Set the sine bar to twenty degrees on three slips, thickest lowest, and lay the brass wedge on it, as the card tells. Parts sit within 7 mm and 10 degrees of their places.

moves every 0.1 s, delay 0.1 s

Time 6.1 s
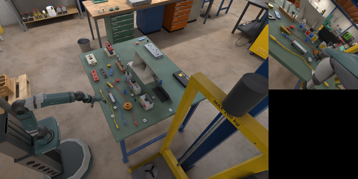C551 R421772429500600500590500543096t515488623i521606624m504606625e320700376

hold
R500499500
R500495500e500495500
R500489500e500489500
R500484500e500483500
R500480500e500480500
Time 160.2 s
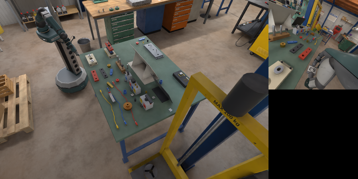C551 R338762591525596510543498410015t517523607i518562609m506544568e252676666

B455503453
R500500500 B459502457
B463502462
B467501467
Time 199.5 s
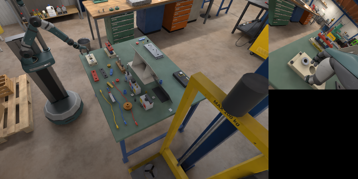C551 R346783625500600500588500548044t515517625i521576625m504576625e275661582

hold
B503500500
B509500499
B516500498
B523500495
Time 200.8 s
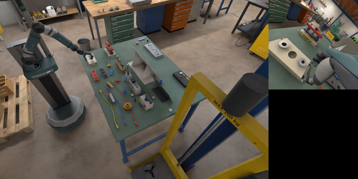C551 R367783593500600500588500547044t515517625i521576625m504576625e297661547

B569498494
B571499497
B573499499
B574499497
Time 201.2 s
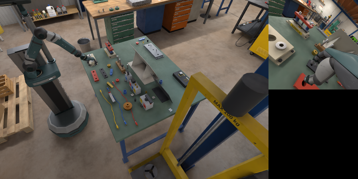C551 R384783567500600500589500546044t515517625i521576625m504576625e313661521

B576499496
B577499497
B577499497
B575499498
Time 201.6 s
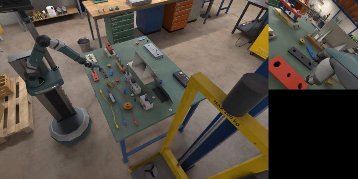C551 R401783538500600500590500544044t515517625i521576625m504576625e330661493

B573499498
B571499498
B569499498
B566499499
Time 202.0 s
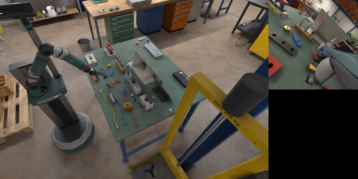C551 R417783510500600500590500543044t515517625i521576625m504576625e346661467

B563500499
B558500499
B553500498
B548500497
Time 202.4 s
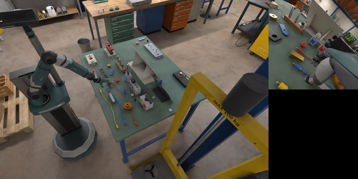C551 R431783487500600500590500543044t515517625i521576625m504576625e358661445

B543500498
B537500498
B531500498
B524500499
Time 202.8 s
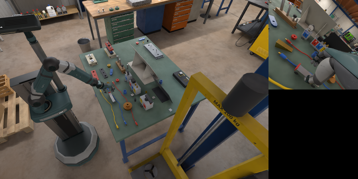C551 R439783473500600500591500542044t515517625i521576625m504576625e365661433

B518500499
B511500499
hold
hold
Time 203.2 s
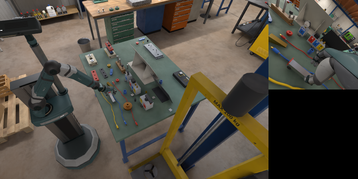C551 R443783465500600500591500542044t515517625i521576625m504576625e369661426

hold
R503509500 B500500500
R506519501
R506525503499499500500
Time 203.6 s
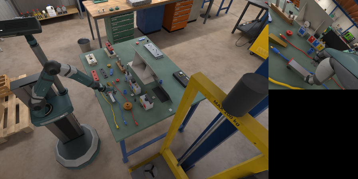C551 R443784466500600500591500542044t515517625i521576625m504576625e370662427

R503526504
R499524505500499499500
R497521505500499499500
R498516504500499500500
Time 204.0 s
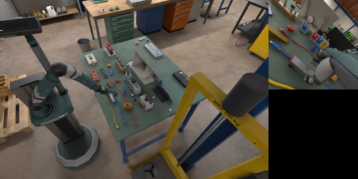C551 R445795467500600500590500544044t515517625i521576625m504576625e376669430

R499512502
hold
hold
hold
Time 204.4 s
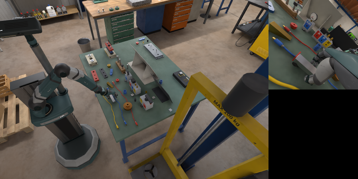C551 R444800468500600500590500544044t515517625i521576625m504576625e379672432

R499500500
hold
R500500500
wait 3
R501487498
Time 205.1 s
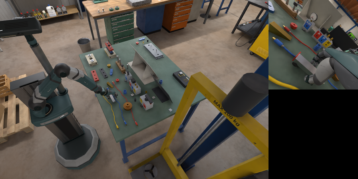C551 R444800468500600500590500544044t515517625i521576625m504576625e379672432

R502476496
R503473493500501499500
R503478492
R503487495
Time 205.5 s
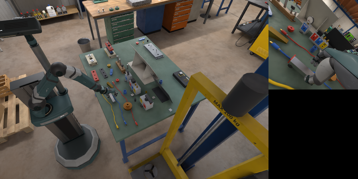C551 R445791466501600500590500544044t515517625i521576625m504576625e375668429

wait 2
R500500499
hold
R500500499500500500500
R500500500
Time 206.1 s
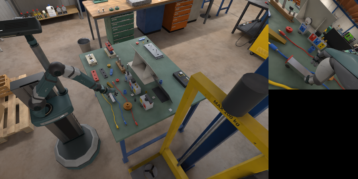C551 R446789465501600499590500543044t515517625i521576625m504576625e374666428

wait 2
R498508503
R496516507
R495520509501499501500
R495519509
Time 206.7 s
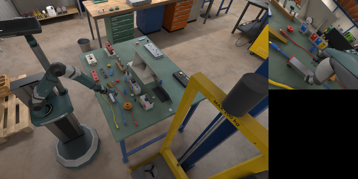C551 R445792467500600500590500544044t515517625i521576625m504576625e375668429

R496516506
R498512503
R499507502
hold
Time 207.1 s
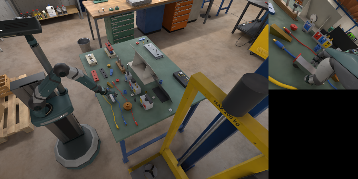C551 R444799469500600500590500544044t515517625i521576625m504576625e378672432

hold
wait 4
Rt500506500i500495500m500495500
hold
Ri500495500m500495500
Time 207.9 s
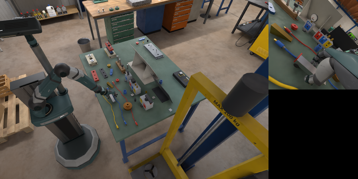C551 R444800470500600500590500544043t515518625i521575625m504576625e378672432

Rt500505500i500495500m500495500
Rt500505500i500495500m500495500
Rt500505500i500495500m500495500
Rt500505500i500495500m500495500
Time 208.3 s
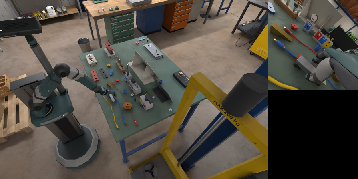C551 R444800470500600500590500544027t515526625i521568625m504568625e378672432

Rt500503500i500495500m500495500
Rt500500499i500495500m500495500
Rt500506498i500496499m500498499
Rt501518495i500490497m500496498
Rt503529490i499484494m500493496
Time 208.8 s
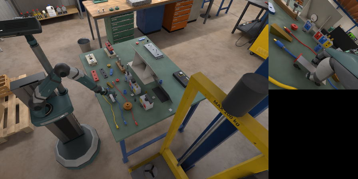C551 R444800470500600500590500544022t515527624i521563626m504564625e378672432

R500494499t503531488i499482493m500491496
R500483500i499481492m500490496
R501468500
R500458500
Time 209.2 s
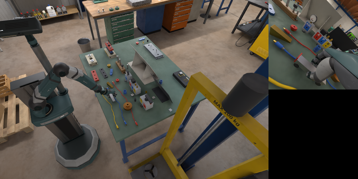C551 R444794470499600500590500544019t515530624i522563625m504564625e375669431

R499451500
R499449500
R500449500
R500452500
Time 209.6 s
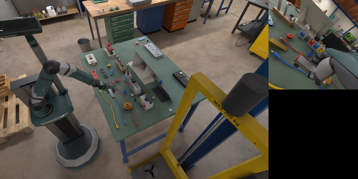C551 R444777469500600500590500544019t515530624i522563625m504564625e368661427

R500458500
R500468500
R500480500
R500490500
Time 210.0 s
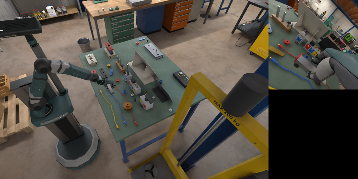C551 R444762469500600500590500544019t515530624i522563625m504564625e359654423

hold
hold
hold
B497500500
B492500499
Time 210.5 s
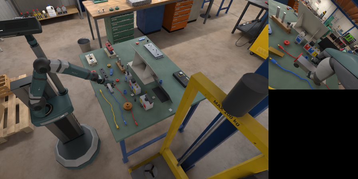C551 R444761470500600500590500544019t515530624i522563625m504564625e358653422

B485500498
B478500497
B472500497
B466500496
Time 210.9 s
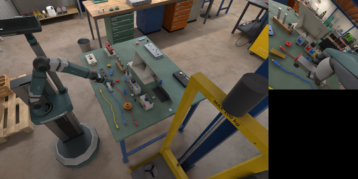C551 R441761474499600500590500544019t515530624i522563625m504564625e355653427

B460500495
B455500494
B450500494
B445500493
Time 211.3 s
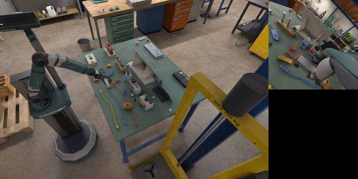C551 R434761486500600500590500543019t515530624i522563625m504564625e348653440

B441501493
B437501493
B433501494
B430500494
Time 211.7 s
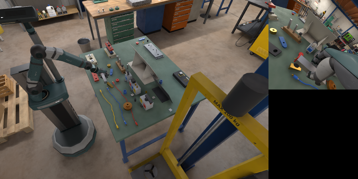C551 R424761505500600500591500541019t515530624i522563625m504564625e336653461

B428501493
B426501491
B425501491
B424500493
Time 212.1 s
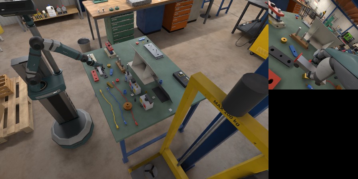C551 R409761531500600500592500539019t515530624i522563625m504564625e319653493

B424500493
Rt504529489i498480492m501489495 B424501492
B424501490
B426501492
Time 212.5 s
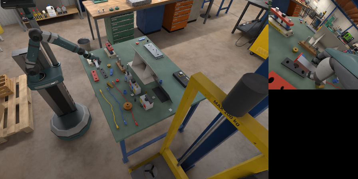C551 R398761554500600500593500537019t515530624i521563625m504564625e309653514

B428500494
B430500493
B433500492
B437501492
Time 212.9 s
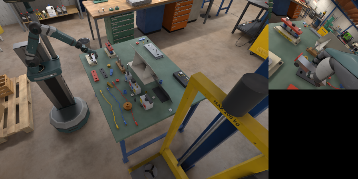C551 R386761579500600500594500535019t516529624i520563625m504563625e296653541

B440501493
B444500494
Rt502529489m500490496 B450500496
B455500495
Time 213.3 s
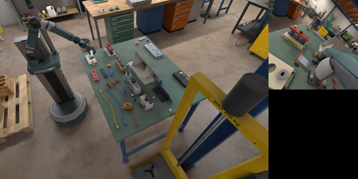C551 R376761602500600500595500533019t516529624i520563625m504563625e284653568

B460500495
B466500496
B472500497
B478500497
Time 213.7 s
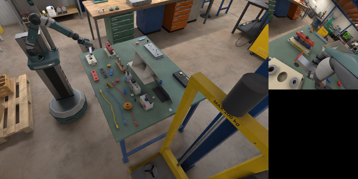C551 R371761614500600500595500532019t516529624i520563625m504563625e280653579

B484500498
B491500499
B496500499
Rt501529489 B496500497
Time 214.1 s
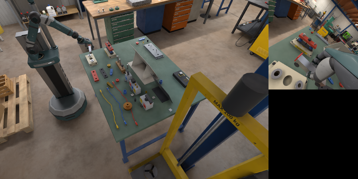C551 R368761620500600500595500531019t516529624i520563625m504563625e277653585

B491500492
B485500485
B480501479
B474501474
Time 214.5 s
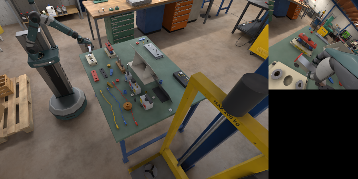C551 R368761620500600500596500529019t515529624i520563625m504564625e276653587

R499498498 B468501470
B463501466
B459502460
B454502455
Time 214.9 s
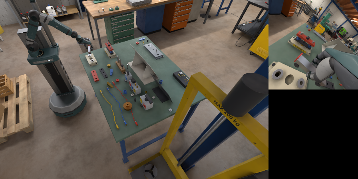C551 R366761620500600500598500519019t515529624i520563625m504564625e270653598

R500497499 B449502452
B445503448
B441503442
B437504440
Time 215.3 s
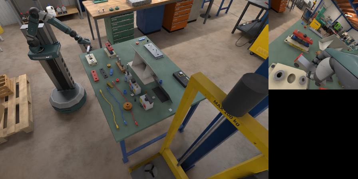C551 R363761620500600500600500506019t515529624i520563625m504564625e266653609

R500498499 B434504438
B431504434
B429505433
B427505429
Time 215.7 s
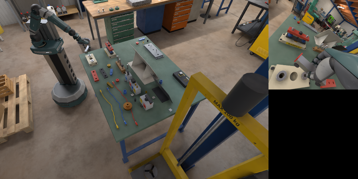C551 R360761621500600500599500488019t515529624i520563625m504564625e262653629

B425505429
B424505428
B424506426
B423506425
